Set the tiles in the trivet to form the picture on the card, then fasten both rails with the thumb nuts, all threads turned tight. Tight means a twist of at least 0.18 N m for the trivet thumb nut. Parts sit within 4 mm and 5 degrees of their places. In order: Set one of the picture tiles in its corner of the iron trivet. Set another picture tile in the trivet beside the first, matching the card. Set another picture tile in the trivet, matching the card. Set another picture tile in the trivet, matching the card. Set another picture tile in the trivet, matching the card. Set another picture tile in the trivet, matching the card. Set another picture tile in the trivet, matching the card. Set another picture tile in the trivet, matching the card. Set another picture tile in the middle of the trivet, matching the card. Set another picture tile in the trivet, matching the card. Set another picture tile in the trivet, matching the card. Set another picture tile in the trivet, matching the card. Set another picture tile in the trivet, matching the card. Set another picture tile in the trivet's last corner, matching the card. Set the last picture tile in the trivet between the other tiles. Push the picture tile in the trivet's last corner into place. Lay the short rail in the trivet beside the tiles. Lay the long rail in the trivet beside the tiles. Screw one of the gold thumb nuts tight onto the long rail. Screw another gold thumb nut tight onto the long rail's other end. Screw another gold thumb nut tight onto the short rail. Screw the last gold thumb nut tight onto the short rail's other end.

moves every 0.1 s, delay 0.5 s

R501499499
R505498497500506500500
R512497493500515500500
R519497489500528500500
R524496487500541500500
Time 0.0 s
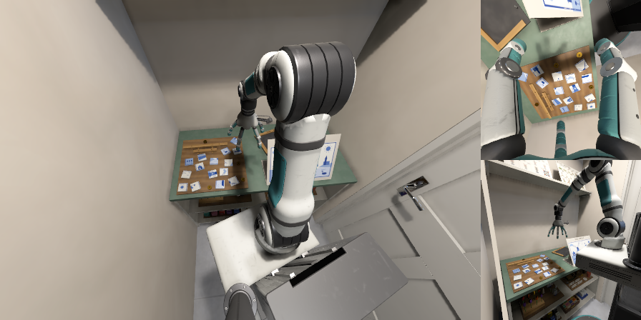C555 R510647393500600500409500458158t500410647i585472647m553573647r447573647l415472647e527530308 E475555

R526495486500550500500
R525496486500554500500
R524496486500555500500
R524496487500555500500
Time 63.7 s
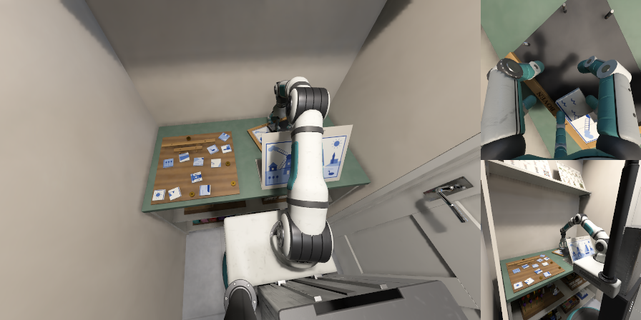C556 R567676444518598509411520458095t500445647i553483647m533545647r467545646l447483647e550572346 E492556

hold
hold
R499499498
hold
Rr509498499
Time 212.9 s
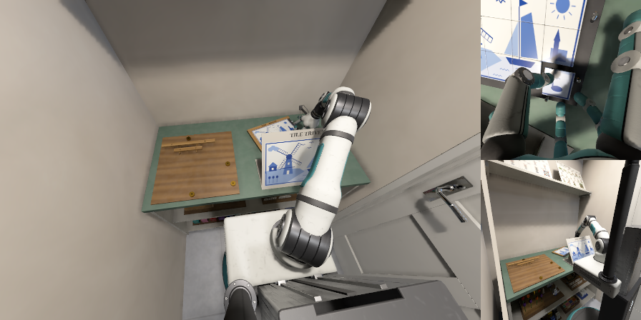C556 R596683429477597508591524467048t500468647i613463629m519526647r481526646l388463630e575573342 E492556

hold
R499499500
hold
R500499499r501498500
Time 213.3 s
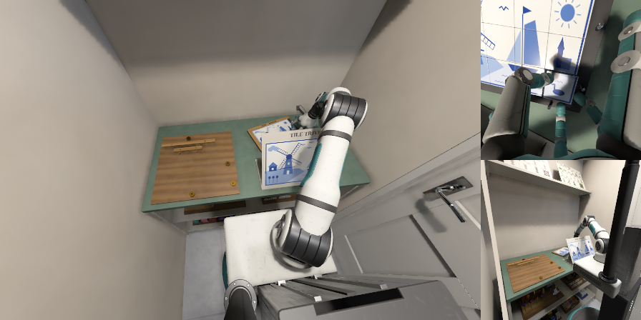C556 R592684431477597508591524467048t500468647i613463629m519526647r481526646l388463630e573574342 E492556

R503498497
R504497497m499499500
R504494497
R503491498
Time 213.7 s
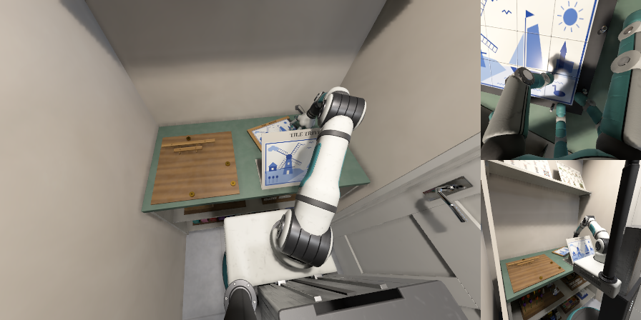C556 R591684431477597508591524467050t500468647i613463629m519527647r480527647l388463630e573574343 E492556

R501487499
R497485499t500503500m498497500r502498500l499500499
R490484497500499500500t500505500m497496500r503496500
R478486495500496499500t500505500m497496500r503496500
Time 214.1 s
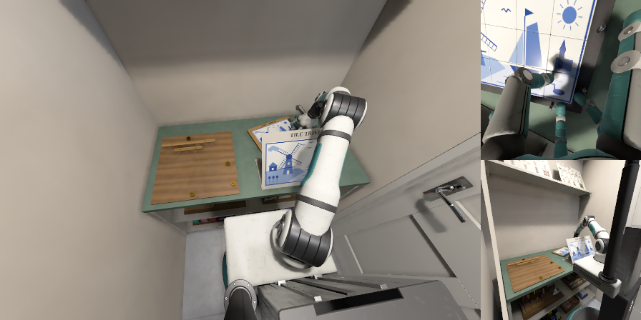C556 R592683430477597508591524467048t500468647i613463629m519526647r481525647l388463630e574573342 E492556

R460489492500490499500t500505500m497496500r503496500
R444493490500486498500t500503499m498497499r502498499
R437495488499483497500t500501500m499499500r500499500
R434497487499480497500t500501499m499498499r501499499
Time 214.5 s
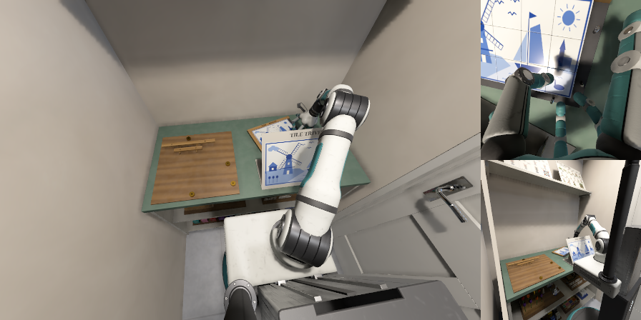C556 R592678430477597508591524467045t500469647i613463629m518525647r482524647l388464630e573570340 E492556

R434498488500478497500t500505498i497501503m497495498r503496498l500500499
R434498488500477497500t500499500i500501500m500499500r500501500l498499498
R434499487500476497500t500502499i499501501m498498499r502498499l499499499
R434499487501475497500t500506498i497501503m497496498r503496498l501500500
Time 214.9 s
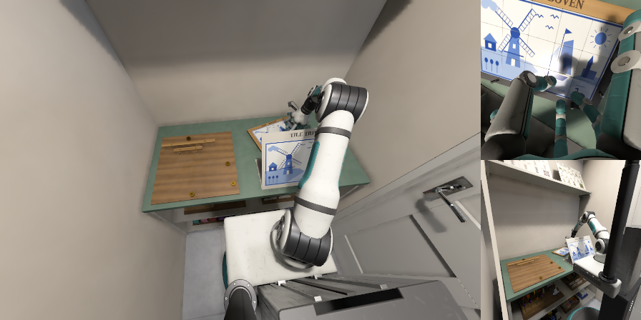C556 R573674427479598504596522483034t500475646i613463629m515520646r485520646l389464631e562561338 E492556

R434499488501474497500t500509497i495501504m495494497r504493497l505502504
R435498487501473497500t500497502i501499499m502503502r498502502l500501500
R435499487502473497500i505498496l495499496
R435499487503473497500
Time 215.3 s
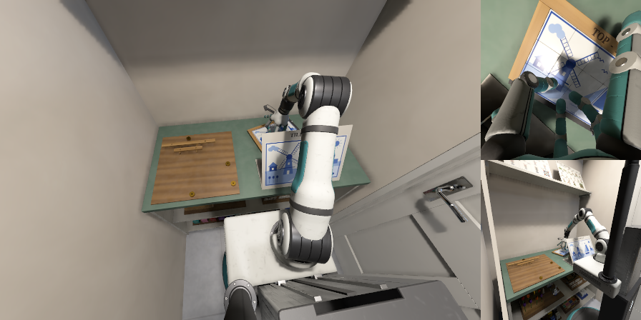C556 R544674421484599497597516516030t500477645i611464631m513518646r486519645l390464632e547556336 E492556

R435499487503473497500
R435499487503473498500m501501500
R435499487503473498500
R435499487503474498500
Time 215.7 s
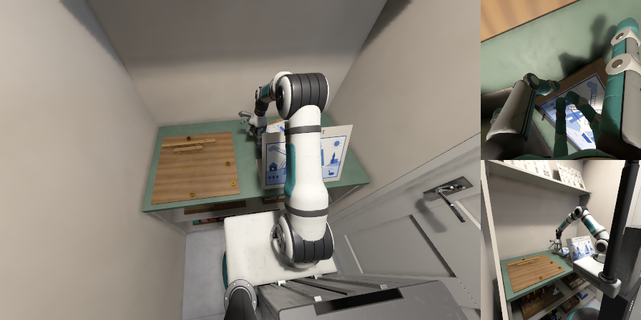C556 R516673415491599494584511553024t500480645i608465633m511516645r488516645l392465633e533555334 E492556

R435498487504475499500
R436499487504476500500
R436499487503477500500
R436500487503479500500
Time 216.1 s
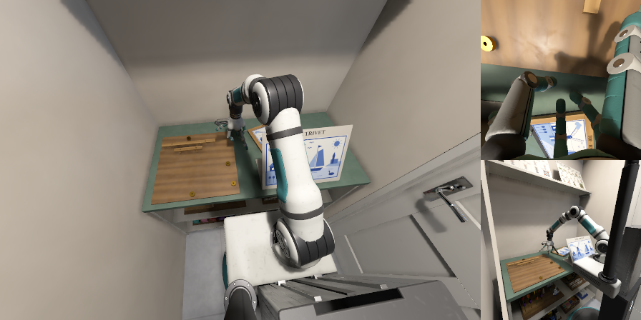C556 R487674410498600497556504583033t500475647i611464631m514520647r486520647l387464629e519557331 E492556

R436500488503481501500
R442500488503483501500
R454501490502487501500
R469502493501492501500
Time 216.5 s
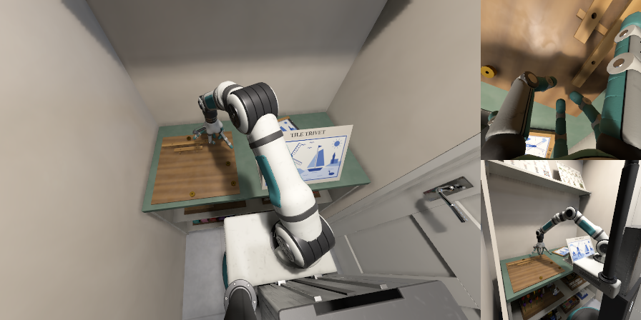C556 R459673405501600501521498598033t500475647i611464631m514520647r486520647l387464629e505562329 E492556

R483504496501495501500
R493505498
hold
hold
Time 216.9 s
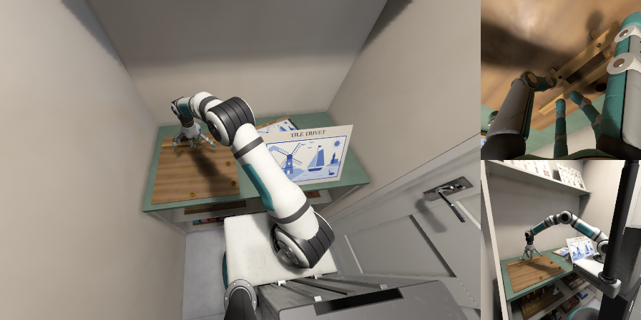C556 R432674400500600506493494600033t500475647i611464630m514520647r486520647l387464629e494570326 E492556

hold
hold
hold
R502499499
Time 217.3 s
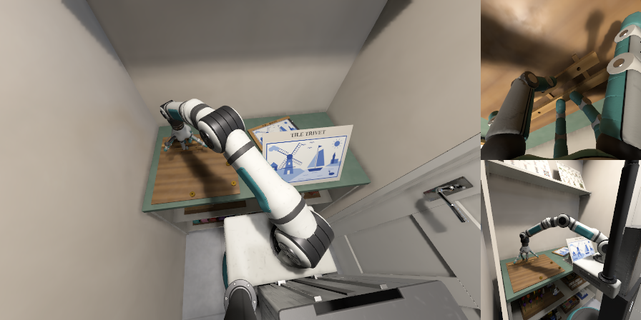C556 R425676398499600506487494599033t500475647i611464630m514520647r486520647l387464629e491574326 E492556

hold
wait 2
R501507499503498500500
R501516499506497501500
R501516498
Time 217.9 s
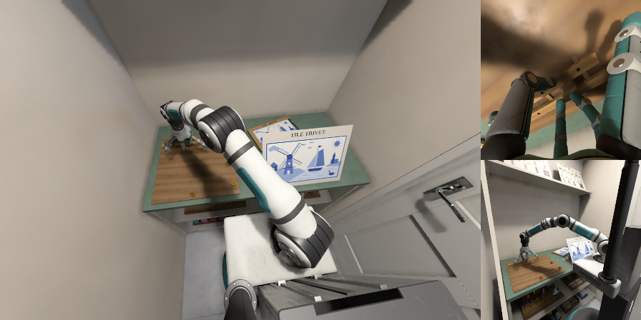C556 R425676398499600506487493599033t500475647i611464630m514520647r486520647l387464629e491573326 E492556

R501512499t500502500m499498500r501498500
R501508499501500500500t500505500m497496500r503496500
R501504499t500505500m497496500
R501500499t500505500m497496500r504495500
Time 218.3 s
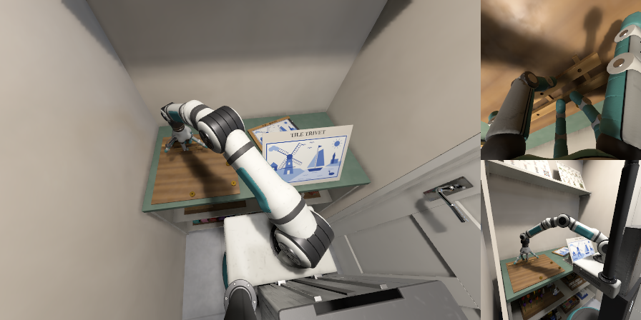C556 R425680398498599511485489598033t500475647i611464630m514520647r486520647l387464629e491573326 E492556

Rt500505500m497496500r504495500
Rt500501499m499499499r501499499
R501500500t500505497i500500499m497496497r502496497l501500501
Rt500510494i498501502m495492495r505492495l504501504
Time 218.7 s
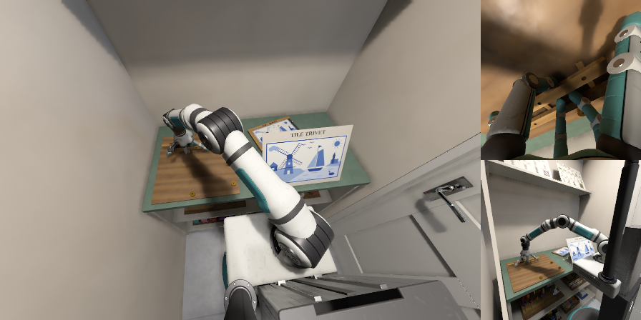C556 R425684398498599512484488598026t500479647i611464630m513517647r487517647l387464629e490575326 E492556

Rt500514493i494502505m494490494r506490494l507502506
Rt500513493i494502505l507502506
R501498499i494502505l506502505
R501495499i494502505l506502505
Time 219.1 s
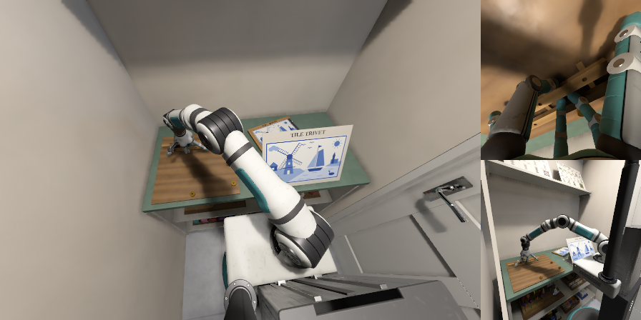C556 R425685399498599512485488598023t500480647i611464631m511516647r489515647l387464629e490575326 E492556

R501492499i495502504l506502505
R501485499
R501481499
R501486499
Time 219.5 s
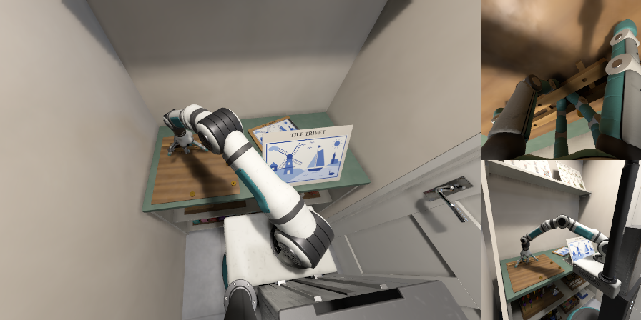C556 R425685399498599512485488598020t500482646i605466636m510515646r490515646l394466635e490575326 E492556

R501494499m496491495r504490494
hold
hold
R507496501
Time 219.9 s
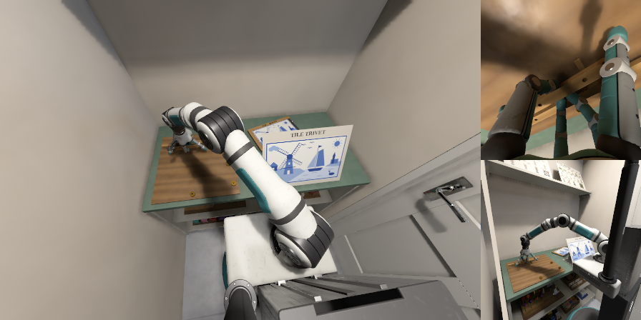C556 R425679398498599512485487598020t500482646i600468640m510515646r490515646l400468640e491572325 E492556

R514493503500501500500t500513493m497491496r503490496
R526492506500503500500
R539494509499505500500
R552496514499508500500
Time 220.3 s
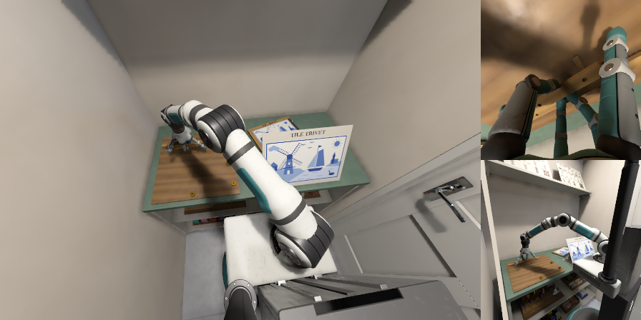C556 R425678398498599512485488598020t500481646i600468640m510515646r490514646l400468640e491572325 E492556

R560497517499510500500
R563498517499512500500m498490495r503490494
R563499517500513500500
R563499517500514499500
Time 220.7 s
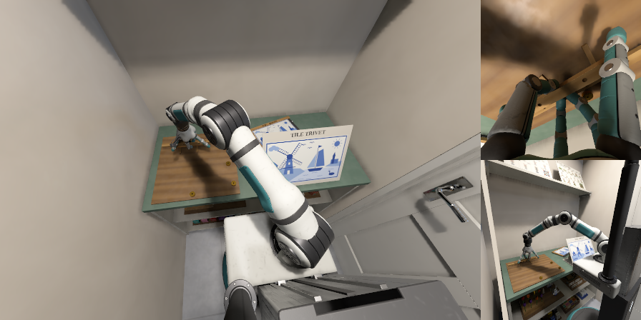C556 R436676401499599512489488599020t500482646i600468640m510515646r490514646l400468640e497566326 E492556

R563498517499514499500
R563499517499515500500
R563499517499515500500
R563499517499516500500m498491496r502490496
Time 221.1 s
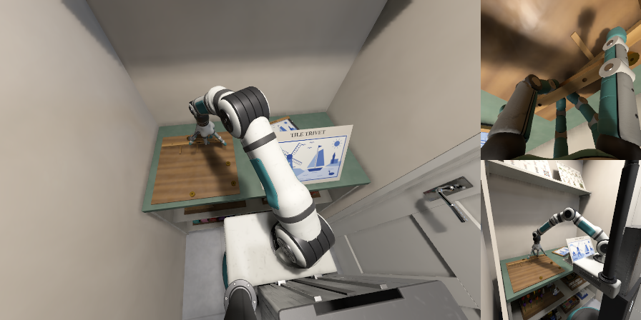C556 R462676409500599511506489599020t500481646i600468640m510514646r490514646l400468640e508560329 E492556

R563499517499516500500
R563499517499516500500
R563499517500516500500
R563499517500516500500
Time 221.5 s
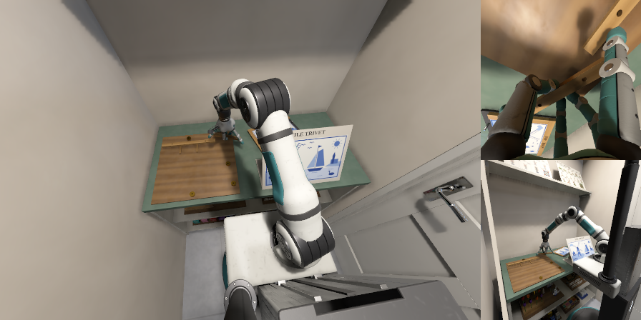C556 R489676417502600509528491596020t500481646i600468640m510514646r490514646l400468640e520557332 E492556

R563499517499516500500
R563499518499516500500
R563499517500516500500
R563499517500515500500m499490496r501489495
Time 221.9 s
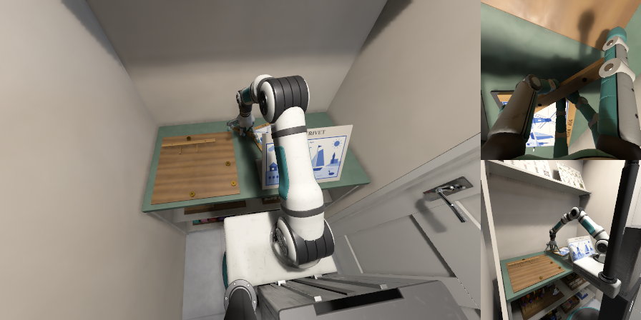C556 R516676425503600507550492586020t500481646i600468640m510514646r490514646l400468640e531558336 E492556

R563499517500514500500
R563499517500513500500
R563499517500513500500
R562500517500512500500
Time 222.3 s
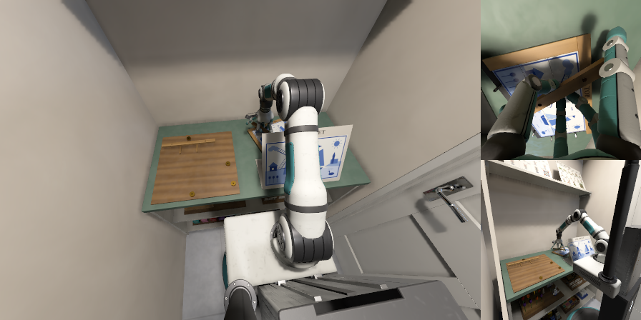C556 R543676433504600505570494571020t500481646i600468640m510514646r490514646l400468640e543563341 E492556

R559501516500510500500
R547502513500508500500
R534502509500506500500
R520503505
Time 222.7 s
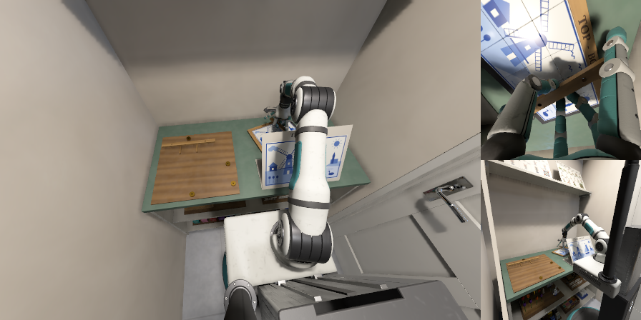C556 R571676441504600503583495555020t500481646i600468640m510514646r490514646l400468640e556572346 E492556

R510504502501502499500
hold
R501500499
hold
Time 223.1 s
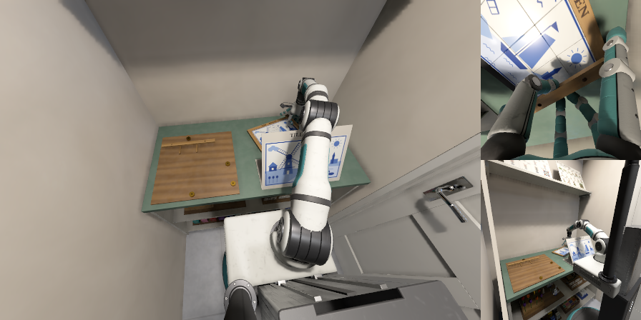C556 R592677447504600501589496544020t500481646i600468640m510514646r490514646l400468640e565587351 E492556

hold
R499499499
hold
R499499499
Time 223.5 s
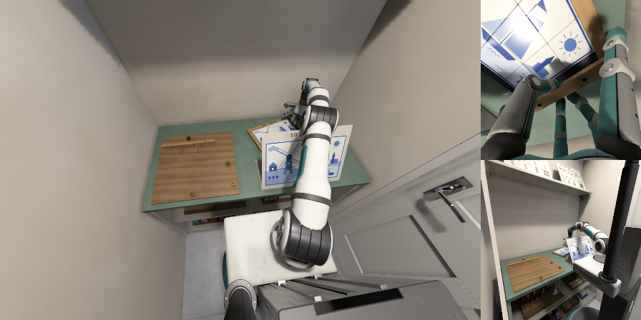C556 R595678448504600502590495543020t500481646i600468640m510514646r490514646l400468640e567590351 E492556

R498499499
Rt500514492m500490496r501489496
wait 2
R500499498
R500502498
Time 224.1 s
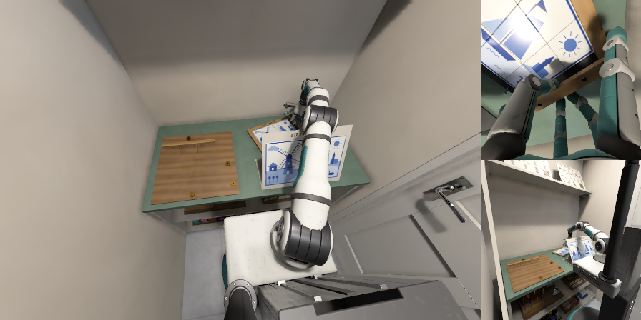C556 R594679448504600502590495543020t500481646i600468640m510514646r490514646l400468640e566589351 E492556

R500504498
R500504498
R500503498
R500502498
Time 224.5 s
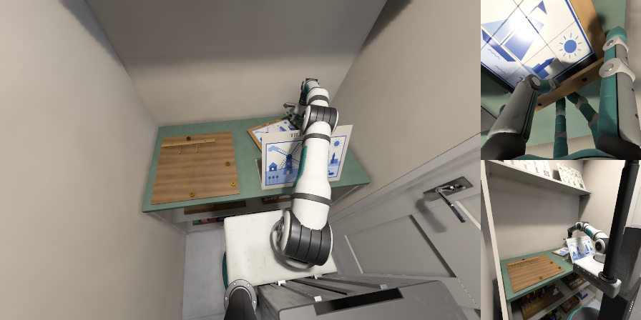C556 R594679448504600502590495543020t500481646i600468640m511514646r490514646l400468640e566589351 E492556

R500501497
R501500497
R501500498
R501500500
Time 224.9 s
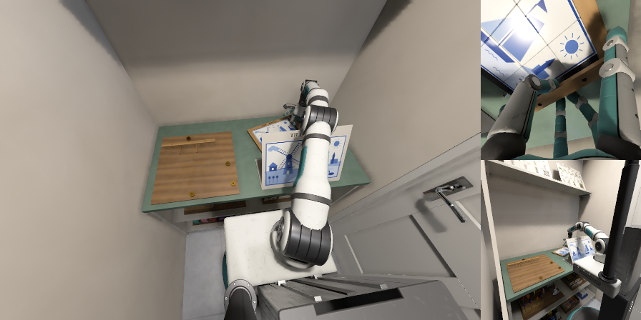C556 R594681448504600502590495543020t500481646i600468640m511514646r490514646l400468640e566590351 E492556

R501501501
R500501501
R498499501t500515492m500491497r500489495
R498499501
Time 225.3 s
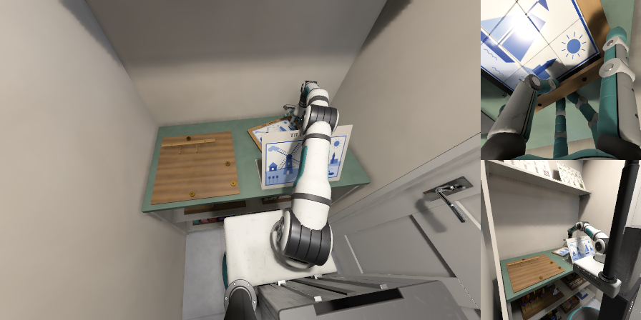C556 R594681447504600502590495543020t500481646i600468640m511514646r490513646l400468640e567589351 E492556

R498500500
R498500499
R498500497
hold
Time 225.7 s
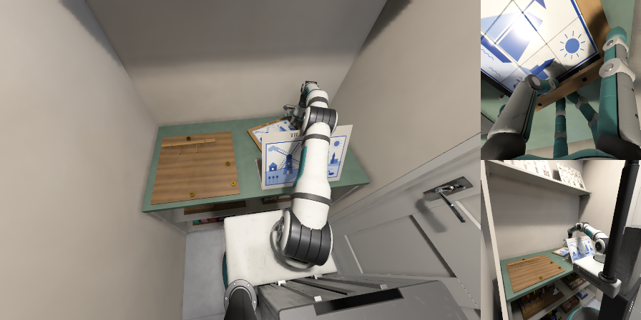C556 R594682448504600502590495543020t500481646i600468640m511514646r490513646l400468640e566591352 E492556

R498500497
hold
R499500498t500515491
R500500499
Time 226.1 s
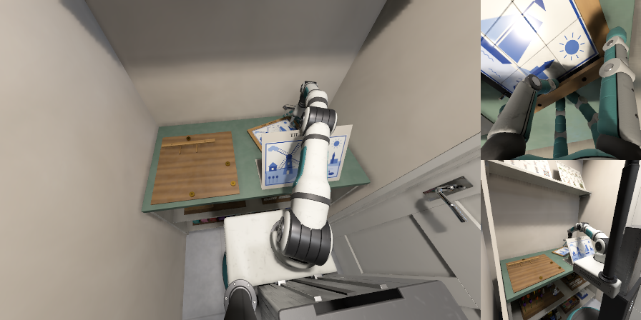C556 R594682448505600502590495543020t500481646i600468640m511514646r490514646l400468640e566591352 E492556

R501500500
R502500500
R502499500
R501499499
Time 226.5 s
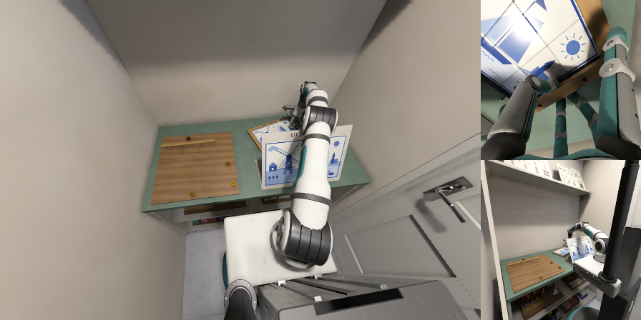C556 R594682448505600502590495543020t500481646i600468640m511514647r490514646l400468640e566590351 E492556

R500499497
hold
hold
hold
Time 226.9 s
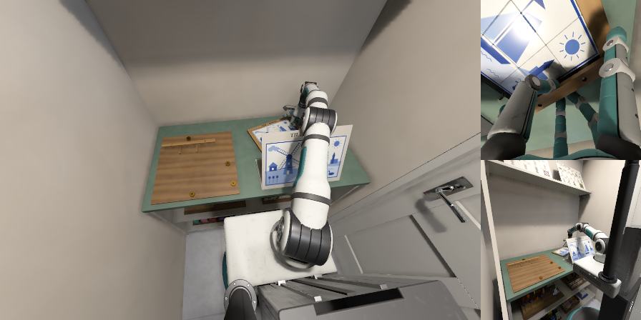C556 R595683448504600502590495543020t500481646i600468640m511514646r489514646l400468640e567592352 E492556

hold
hold
R500499498
hold
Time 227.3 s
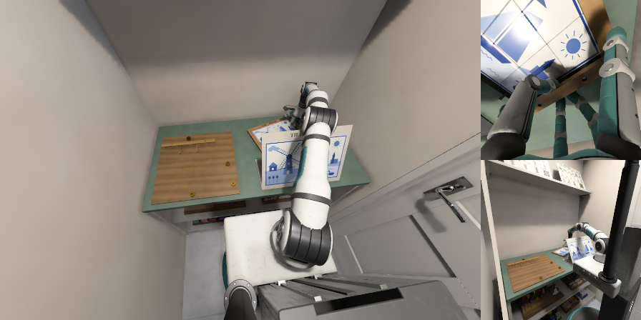C556 R595683448504600502590495543020t500481646i600468640m511514647r489514646l400468640e567591352 E492556

hold
Rt500508496m500495498r500494498
Rt500501500m500499500r500499500
R501498498t500499500m500501500r499500500
Rm501500500r499500500
R500499499t500500499m501501499r499501499
Rt500499499r499501499
Rt500496500m503504500r496504500
Rt500494500i506498495m504505500r495506500l494498495
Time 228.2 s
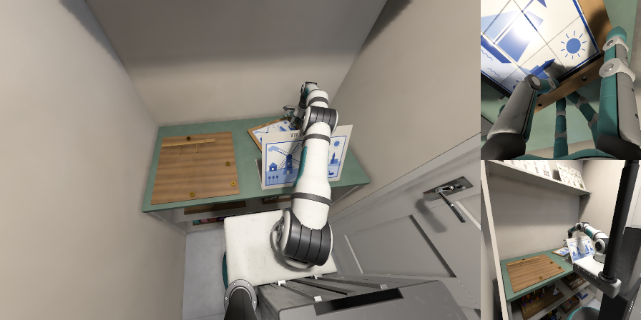C556 R595683447504600502590495543022t500480647i600468640m511515647r490515647l400468640e567591351 E492556

Ri505498496
Rt500498500i510497492r498503500l493498494
Ri510497492m500502500l491497493
R500497499t500501500i507498494
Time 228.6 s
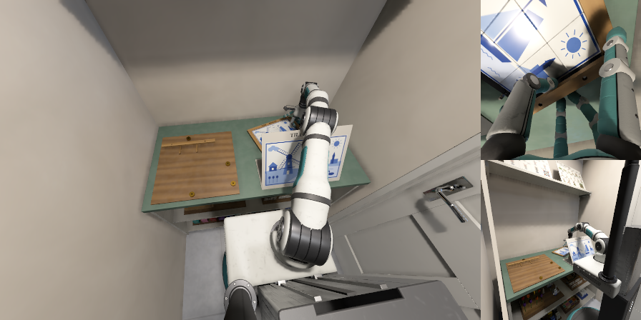C556 R595683447504600502590495543026t500478646i600468640m512516646r488516646l400468640e567591351 E492556

R500495499i504498496l495498495
R500493499i504499496
R500491498
R500487498l499500499
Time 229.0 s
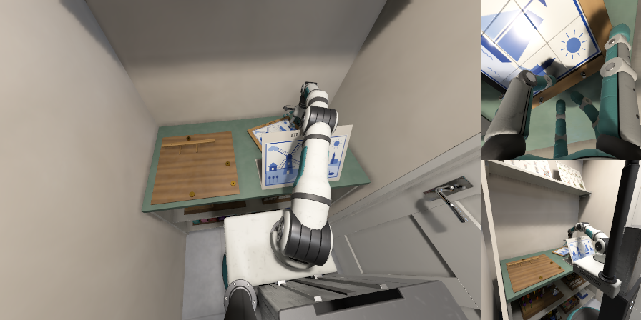C556 R595683448504600502590495543037t500473646i607466635m516521646r484521646l393465634e567591351 E492556

R499488499i501499499
R499494499
hold
hold
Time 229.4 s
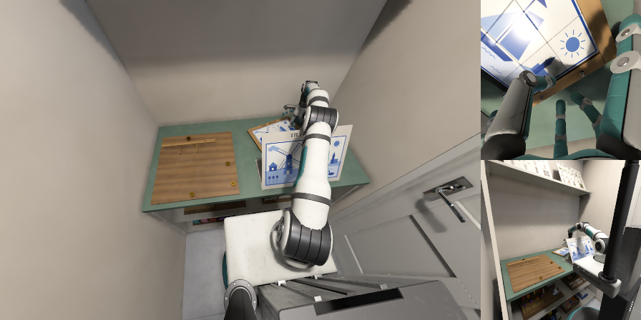C556 R595680447504600502590495543036t500474646i612464630m515521646r484521646l388464630e567589351 E492556

R496494498
R489490497500499500500
R475490494500497500500
R461494490500494500500
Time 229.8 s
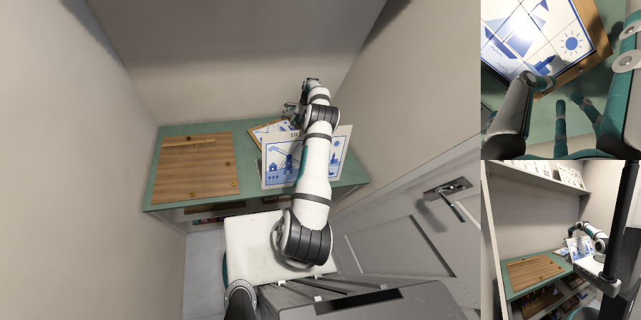C556 R595678447504600502590495543036t500474646i613463629m515521646r484521646l388464629e567588351 E492556

R447495487500492500500
R439496485500490500500
R436497485500488500500
R436498485500487500500
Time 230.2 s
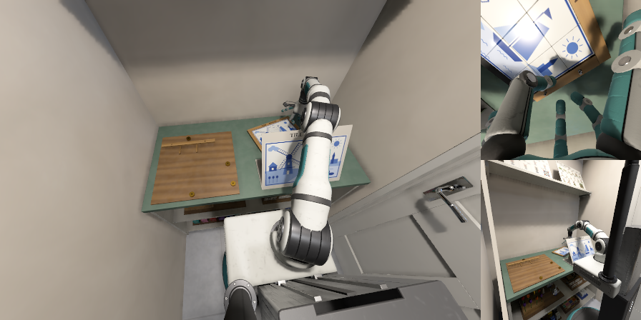C556 R589675446504600502589495545036t500474646i613463629m515521646r484521646l388464629e564583350 E492556

R436499485500487500500
R436499485500486500500
R436499486500486501500
R436499486500485501500
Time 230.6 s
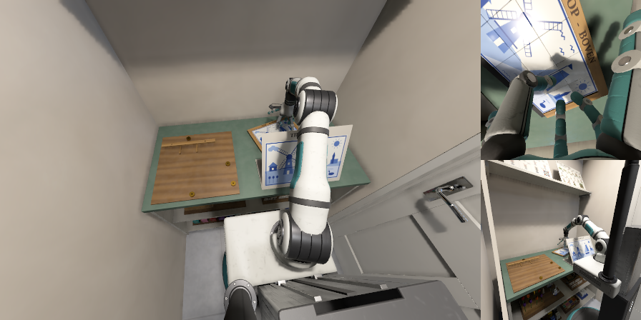C556 R564674441504600503582494557036t500474646i613463629m515521646r484521646l388464629e552570345 E492556

R437499485499484500500
R437498485500484500500
R437499485500484501500
R437499485500484501500
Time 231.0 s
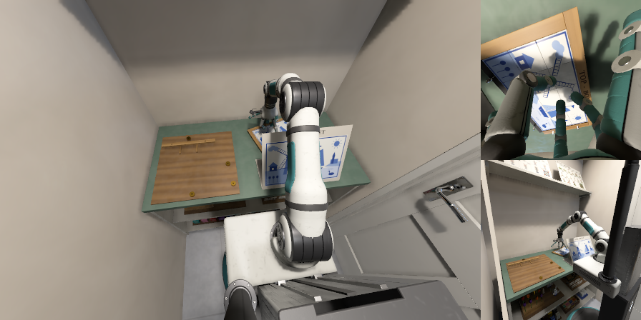C556 R536674435504600505568494573036t500474646i613463629m515521646r484521646l388464629e540563341 E492556

R437499486500485500500
R437499486500485500500
R437499485500484501500
R438499485500484501500
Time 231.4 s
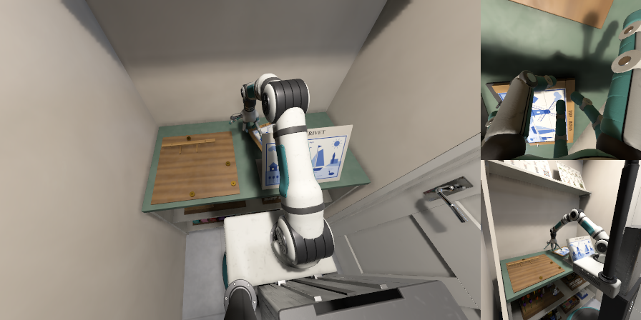C556 R508673428503600505548494587036t500474646i613463629m515521646r484521646l388464629e528561338 E492556

R438499486500485501500
R437499486500486501500
R437499485501487501500
R438499485501488501500
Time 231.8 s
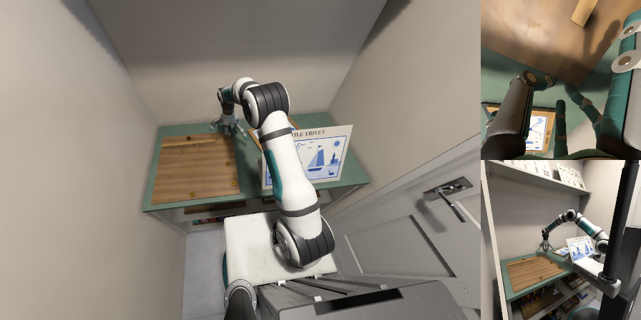C556 R480674422502600506526494596036t500474646i613463629m515521646r485521646l388464629e516563336 E492556

R439500486500488500500
R441501487500489500500
R452502488500492501500
R466502491500495501500
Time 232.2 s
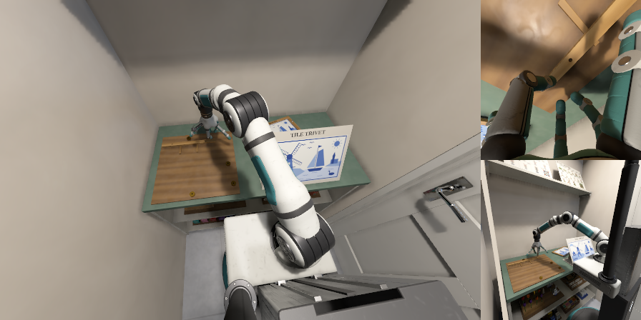C556 R452674416501600507505493600036t500474646i613463629m515521646r485521646l388464629e503570333 E492556

R481503495501497501500
R491505497501498501500
hold
R500500499
